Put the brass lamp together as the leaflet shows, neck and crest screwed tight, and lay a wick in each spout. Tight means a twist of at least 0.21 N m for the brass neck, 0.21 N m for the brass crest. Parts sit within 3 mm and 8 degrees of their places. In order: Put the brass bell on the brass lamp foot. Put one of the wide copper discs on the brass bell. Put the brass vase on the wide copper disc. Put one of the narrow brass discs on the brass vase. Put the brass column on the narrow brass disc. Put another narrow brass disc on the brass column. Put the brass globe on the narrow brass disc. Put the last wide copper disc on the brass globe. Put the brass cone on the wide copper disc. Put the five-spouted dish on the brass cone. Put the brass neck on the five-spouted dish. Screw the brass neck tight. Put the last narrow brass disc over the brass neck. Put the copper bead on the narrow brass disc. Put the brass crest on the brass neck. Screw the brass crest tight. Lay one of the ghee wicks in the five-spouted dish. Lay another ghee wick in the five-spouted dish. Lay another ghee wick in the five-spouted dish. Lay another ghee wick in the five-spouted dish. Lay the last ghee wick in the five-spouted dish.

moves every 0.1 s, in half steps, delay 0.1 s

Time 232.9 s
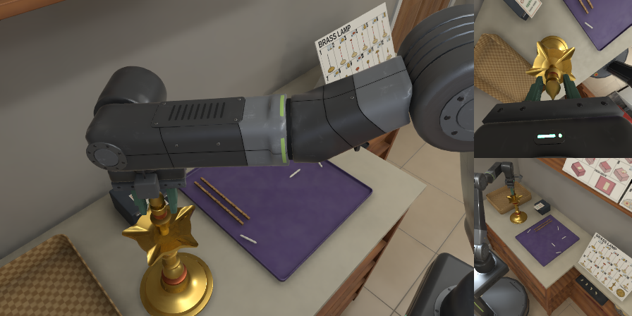C547 R472636341500600500598500517041e557549315

R502498502500390502500
R502498502500392500500
R502498500500410500500
R502498500500432500460
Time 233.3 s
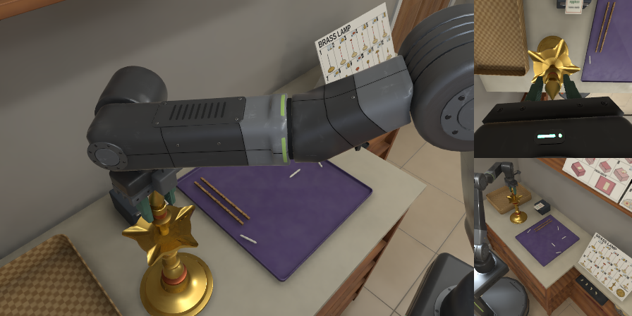C547 R472636341500600500557500582041e557549315

R504498500500462500500
hold
hold
R504498500500504500500
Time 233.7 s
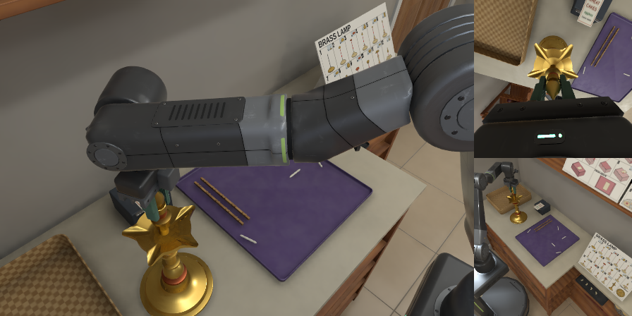C547 R472636341500600500536500593027e557549315

R504498500500524500500
R504498500500552500500
R504498500500580500500
R504498500500600500500
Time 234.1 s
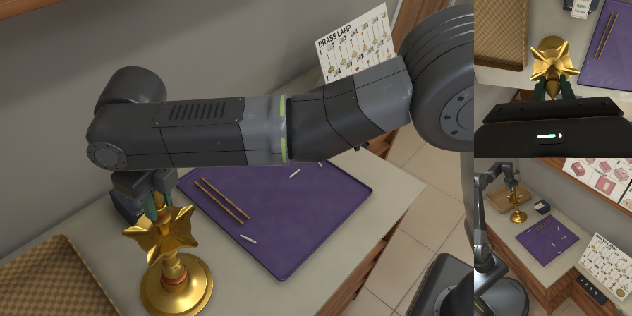C547 R472636341500600500559500581027e557549315

R504498500500608500500
R504498500500610500500
R504498500500612500500
R504498500500612500500
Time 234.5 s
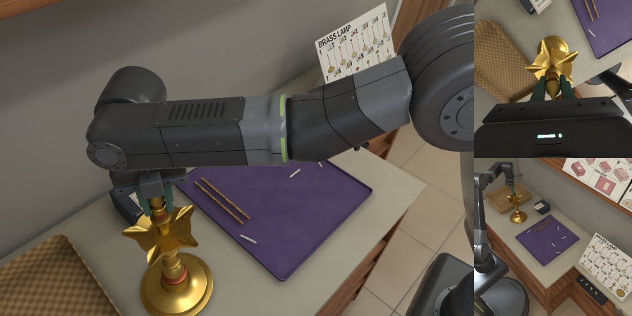C547 R472636341500600500599500515027e557549315

R504498500500610500500
R504498500500610500500
R504498500500612500500
R504498500500612500500
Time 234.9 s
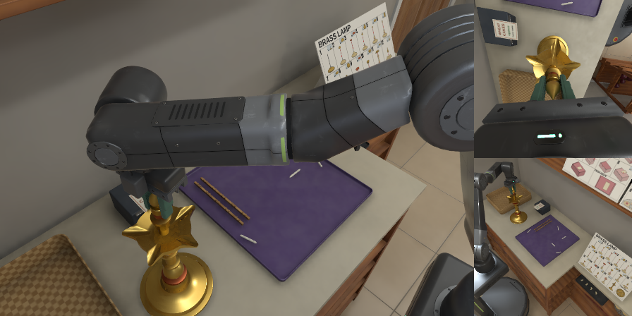C547 R472636341500600500578500438027e557549315

R504498500500610500500
R504498500500610500500
R504500500500612500500
R504500500500612500500
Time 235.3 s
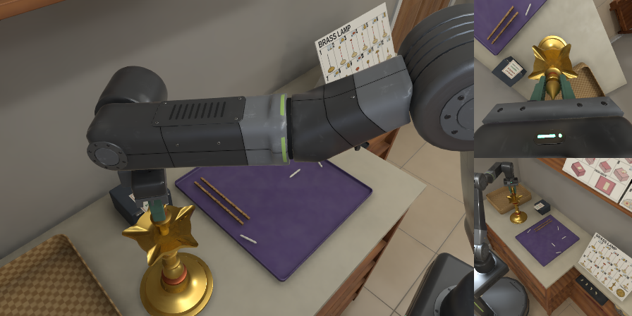C547 R472636341500600500509500400027e557549315

R504500500500610500500
R504500500500610500500
R504500500500612500500
R504500500500612500500
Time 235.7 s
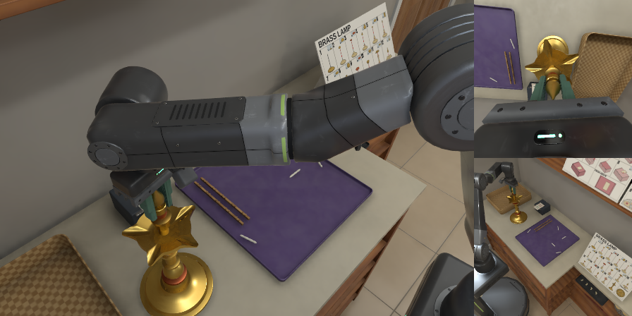C547 R472636341500600500433500426027e557549315

R504500500500610500500
R504500500500610500500
R504500500500612500500
R504500500500612500500
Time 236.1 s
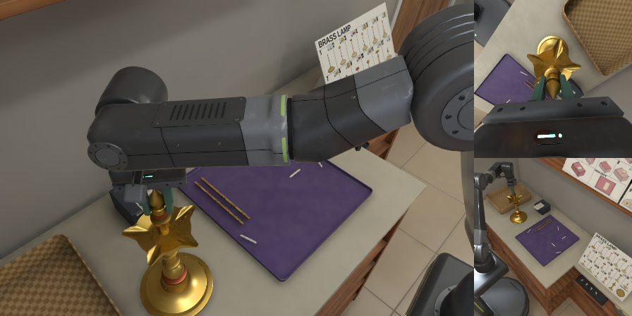C547 R472636341500600500400500498027e557549315

R504500500500612500500
R504500500500610500500
R504500500500610500500
R504500500500608500500
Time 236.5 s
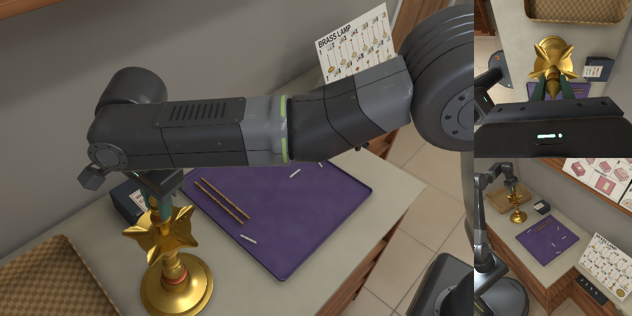C547 R472636341500600500430500571027e557549315

R504500500500592500500
R504500500500568500500
R504500500500538500500
hold
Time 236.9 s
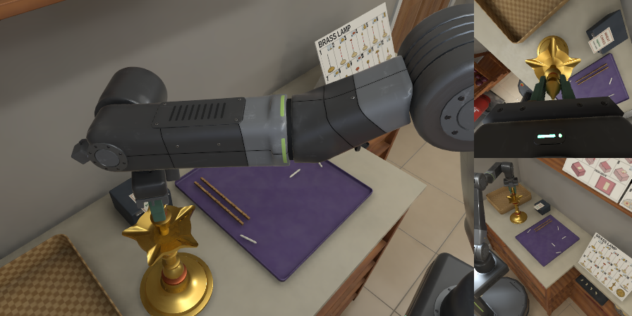C547 R472636341500600500482500598027e557549315

hold
hold
R504500500500500500514
hold
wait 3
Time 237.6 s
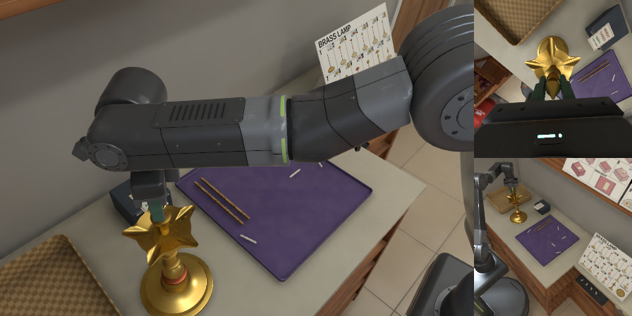C547 R472636341500600500485500599029e557549315

hold
R502496500500486500500
R502496500500462500500
R502498500500434500500
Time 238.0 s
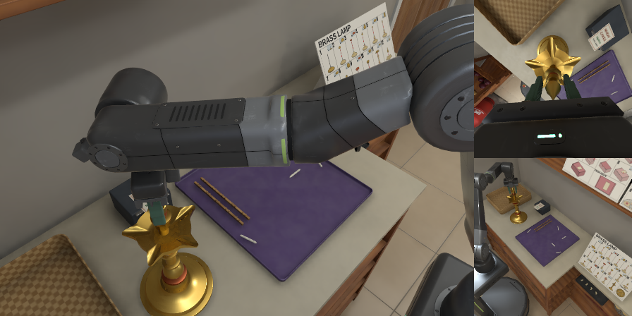C547 R472636341500600500481500598041e557549315

R504500502500410500500
R504498502500396500500
R504498500500392500500
R502498500498392500500
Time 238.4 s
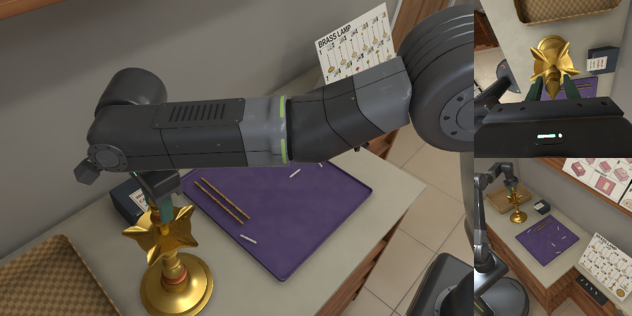C547 R472636341500600500429500570041e557549315

R502498500498390500500
R502498500500390500500
R504498500500390500500
R504498500500392500500
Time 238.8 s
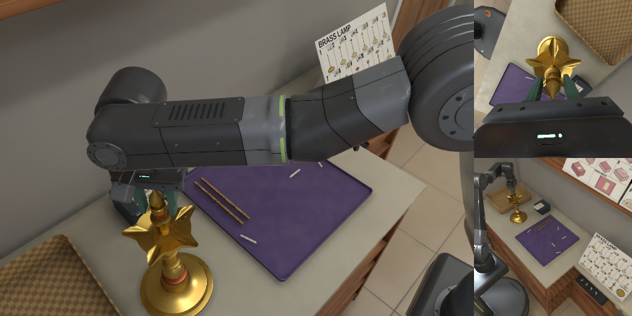C547 R472636341500600500400500497041e556549315

R504498500500392500500
R502498500500390500500
R502498500500390500500
R504498500500390500500
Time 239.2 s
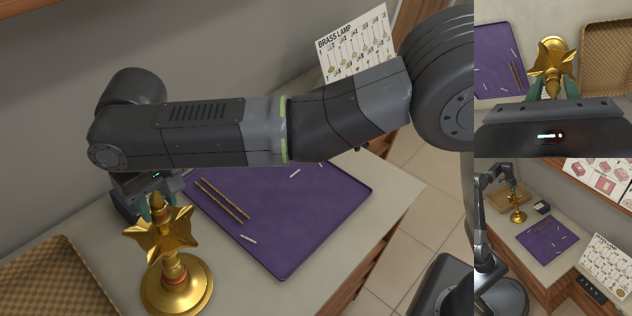C547 R472636341500600500433500426041e556549315

R504498500500390500500
R502498500500392500500
R502498500500392500500
R504498500500402500500
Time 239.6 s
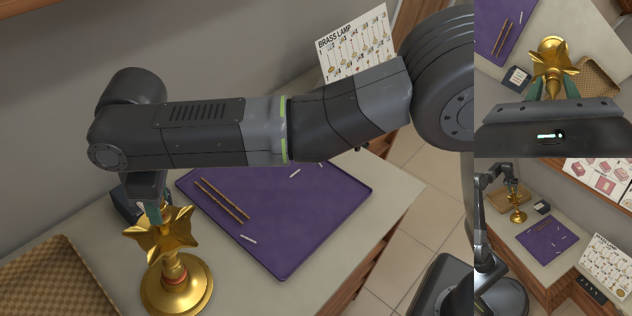C547 R472636341500600500507500400041e557549315

R504498500500420500500
R504498500500448500460
R502498500500476500500
hold
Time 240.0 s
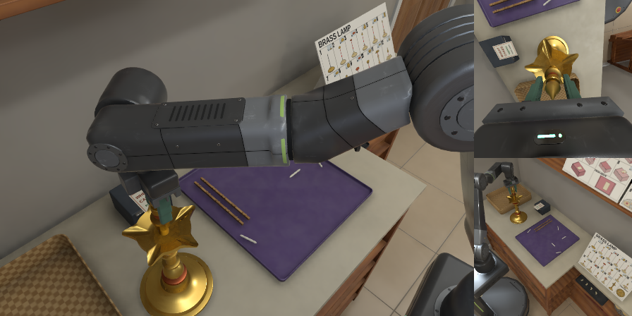C547 R472636341500600500561500420041e557549315

hold
hold
hold
hold
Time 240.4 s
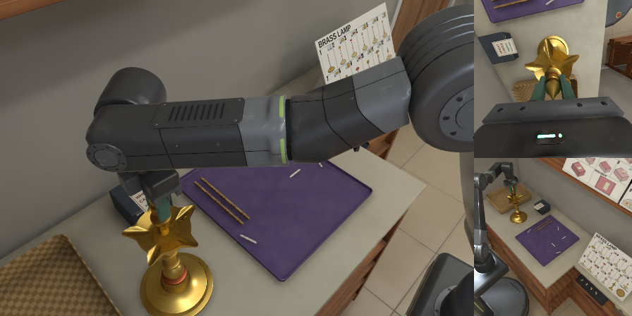C547 R472636341500600500563500422027e556549315

hold
R504498500500514500500
R504498500500538500500
R504498500500568500500
R504498500500594502500
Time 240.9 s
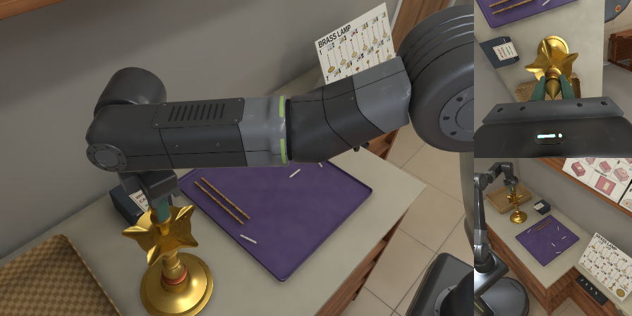C547 R472636341500600500553500415027e556549315

R504498500500610502500
R504498500500614500500
R504498500500616500500
R504498500500616500500
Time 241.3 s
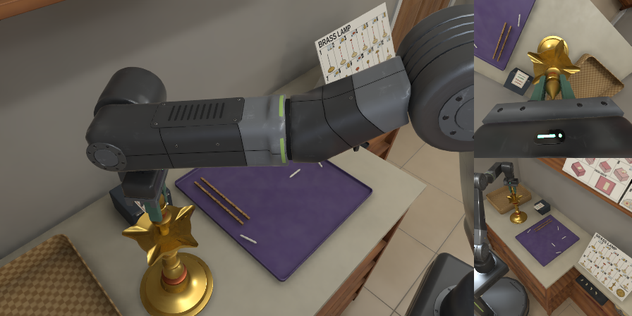C547 R472636341500600500480500402027e556549315

R504498500500614500500
R504498500500614500500
R504498500500616500500
R504498500500616500500
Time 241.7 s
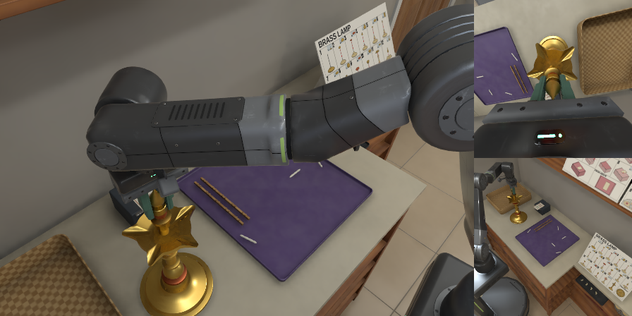C547 R472636341500600500413500450027e557549316

R504498500500604500500
R504498500500584500500
R504498500500556500500
R504498500500528500500
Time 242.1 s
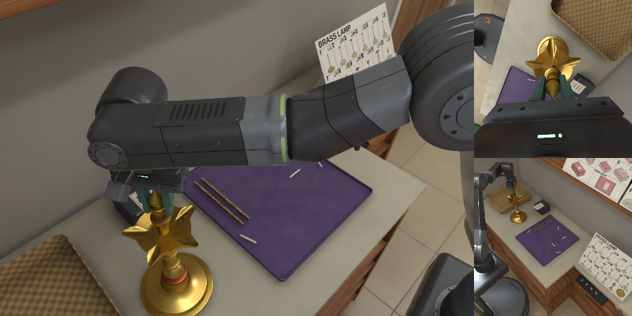C547 R472636341500600500402500521027e557549316

hold
hold
R504498502502514500500
R504498502502528500500
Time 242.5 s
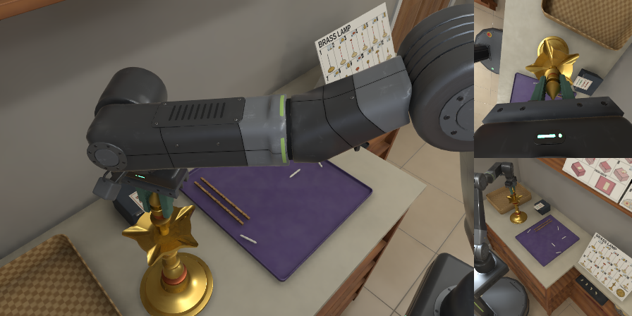C547 R472636341500600500406500533026e557549315

R504498502500534500500
R504498500500532500500
R504498500500522500500
hold
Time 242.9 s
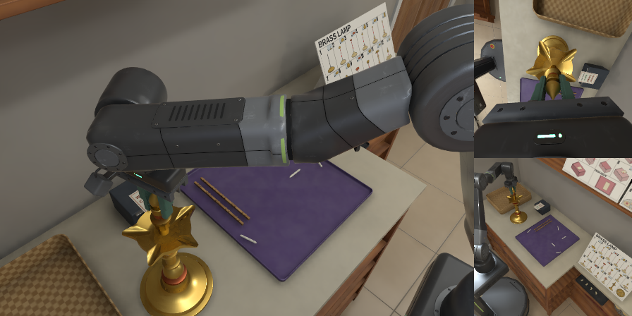C547 R472636341500600500414500551026e557549315

hold
R504498500500502500515
hold
hold
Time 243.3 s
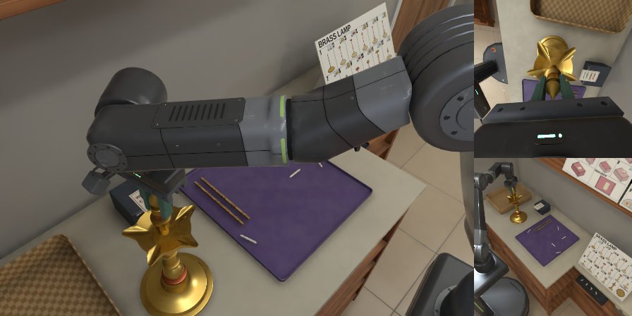C547 R472636341500600500416500554026e557549315

hold
R502496500
R502484500
R502468500
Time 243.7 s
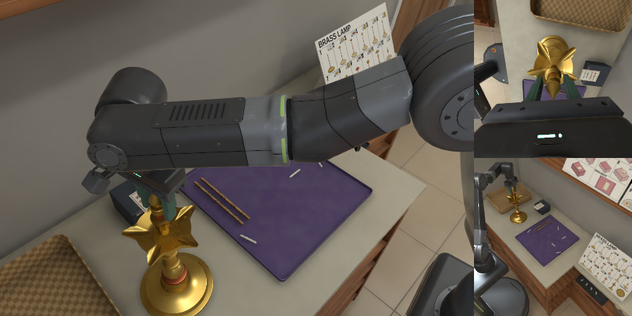C547 R472636341500600500416500554041e557549315

R504442500
R504426502
R508432504
R513452513500498500474
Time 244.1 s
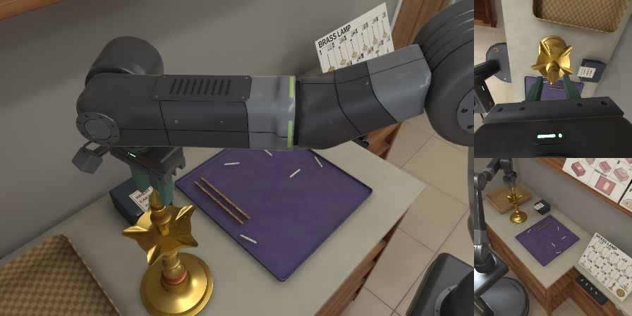C547 R472624341500600500416500554041e559547315

R533478531502492498500
R554502550504486498500
R571524569506482498500
R583536580506478496500
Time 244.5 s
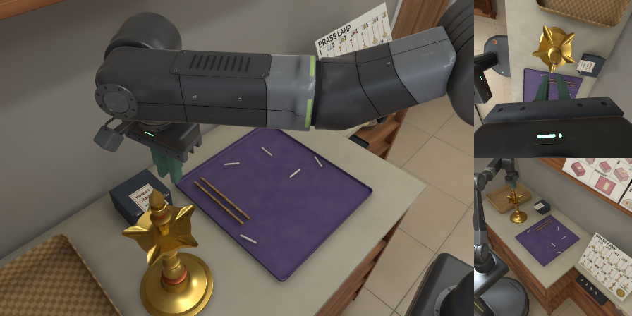C547 R480621349501600502412500548015e564544317

R586546584506478496500
R586550586508478496500
R586552584508478498500
R584554582508478498500
